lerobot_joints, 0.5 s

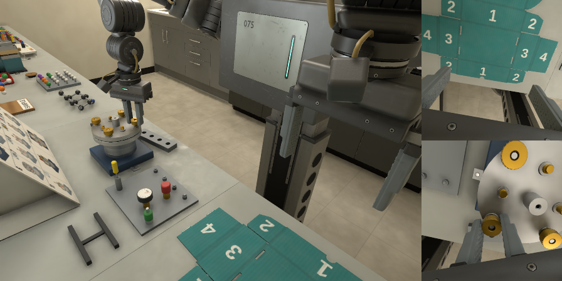R joints 119 33 -125 133 -60 6 -27, 406 -240 138, 0 0 -100, 51 -86 0, 24. L joints -26 139 40 121 -67 37 157, 424 345 323, 0 0 -100, 0 -100 0, 110. Torso joints 752. Base. Camera 697 438 517, -56 -63 -53, -76 65 3
{"right_j1.pos": 119.5, "right_j2.pos": 32.9, "right_j3.pos": -125.4, "right_j4.pos": 132.9, "right_j5.pos": -60.3, "right_j6.pos": 6.0, "right_j7.pos": -27.0, "right_grip.pos": 22, "left_j1.pos": -26.1, "left_j2.pos": 139.2, "left_j3.pos": 40.3, "left_j4.pos": 120.6, "left_j5.pos": -67.2, "left_j6.pos": 37.4, "left_j7.pos": 156.8, "left_grip.pos": 100, "t1.pos": 751.9, "forward.pos": 0.0, "left.pos": 0.0, "turn_left.pos": 0.0}

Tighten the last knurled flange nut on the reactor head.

{"right_j1.pos": 119.3, "right_j2.pos": 32.7, "right_j3.pos": -125.3, "right_j4.pos": 132.8, "right_j5.pos": -60.5, "right_j6.pos": 6.0, "right_j7.pos": 44.1, "right_grip.pos": 0, "left_j1.pos": -26.1, "left_j2.pos": 139.2, "left_j3.pos": 40.3, "left_j4.pos": 120.5, "left_j5.pos": -67.2, "left_j6.pos": 37.4, "left_j7.pos": 156.7, "left_grip.pos": 100, "t1.pos": 751.9, "forward.pos": 0.0, "left.pos": 0.0, "turn_left.pos": 0.0}
